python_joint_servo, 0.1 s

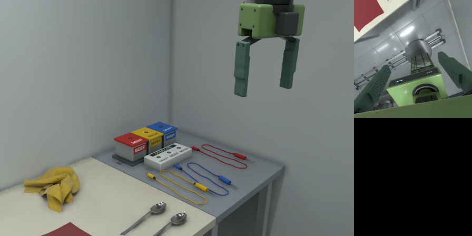R joints 6 0 147 0 34 -1, 393 -34 497, 0 0 -100, -9 -100 0, 104. Torso joints 865. Base. Camera -16 500 662, 73 -59 -34, -62 -78 3
arm.servo_j([0.103, -0.006, 2.560, 0.001, 0.591, -0.009])
arm.gripper.move(0.104)
torso.move(0.865)
base.move(0.000, 0.000, 0.000)

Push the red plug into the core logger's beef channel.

arm.servo_j([0.100, -0.009, 2.562, -0.002, 0.591, -0.003])
base.move(0.011, -0.053, -0.057)
